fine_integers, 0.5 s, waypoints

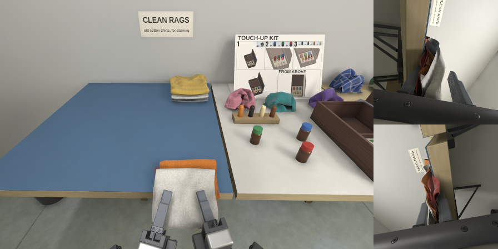R 395 -35 63, 96 24 13, 14 0 -99, 10. L 383 45 78, 89 -24 38, -39 0 92, 50. Base. Head 0 35. Camera 128 0 473, 82 0 -57, 0 -100 0
39533,-3534,6294,-12256,9223,-11017,1017,38313,4533,7838,10447,7232,12364,5001,0,0,0,17,6114

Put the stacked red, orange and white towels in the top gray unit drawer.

39533,-3524,6275,-12322,9209,-11048,553,38944,4521,8007,11642,8556,11498,4701,0,0,0,-2,6173
